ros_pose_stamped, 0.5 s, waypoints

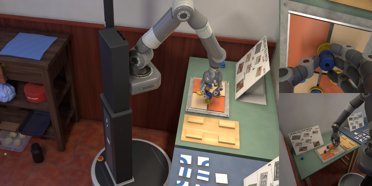R 450 -173 90, 0 0 -100, -90 44 0, 24, tips 0 -22 176, 30 16 176, 0 25 179, -30 15 177. Base. Camera -595 -1475 1390, 31 71 -63, 92 -40 1
pose: {position: {x: 0.4497, y: -0.1728, z: 0.0899}, orientation: {x: -0.529, y: 0.849, z: 0.001, w: 0.001}}
gripper: {position: 0.0239}
thumb: {thumb_x: 0.0000, thumb_y: -0.0222, thumb_z: 0.1757}
index: {index_x: 0.0303, index_y: 0.0156, index_z: 0.1762}
middle: {middle_x: 0.0000, middle_y: 0.0251, middle_z: 0.1788}
ring: {ring_x: -0.0303, ring_y: 0.0152, ring_z: 0.1766}
base: {forward: 0.0000, left: 0.0000, turn_left: 0.000}

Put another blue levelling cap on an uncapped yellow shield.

pose: {position: {x: 0.4485, y: -0.1734, z: 0.0704}, orientation: {x: -0.529, y: 0.849, z: 0.002, w: 0.001}}
gripper: {position: 0.0092}
thumb: {thumb_x: 0.0000, thumb_y: -0.0168, thumb_z: 0.1742}
index: {index_x: 0.0303, index_y: 0.0167, index_z: 0.1767}
middle: {middle_x: 0.0000, middle_y: 0.0145, middle_z: 0.1758}
ring: {ring_x: -0.0303, ring_y: 0.0161, ring_z: 0.1766}
